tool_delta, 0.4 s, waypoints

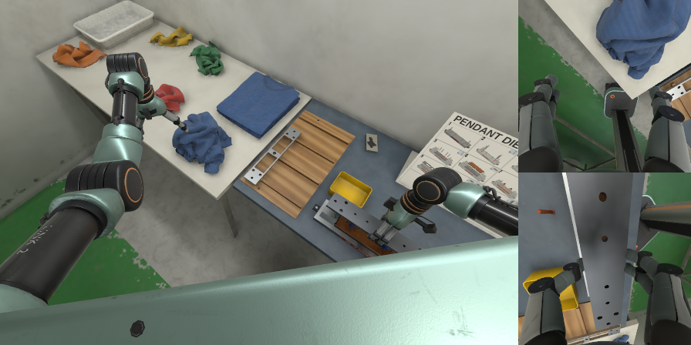R 362 684 196, -14 98 -14, -60 -20 -77, 50, tips 0 -33 145, 12 35 146, -12 34 147. L -320 589 497, 0 100 0, 99 0 14, 126, tips 0 75 145, 12 -74 147, -12 -74 147. Base. Camera 807, 0 87 50, 100 0 0

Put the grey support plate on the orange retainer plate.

R499499500500499500485t500530489i500474493m500474493 L500500500500500500500 B500500500
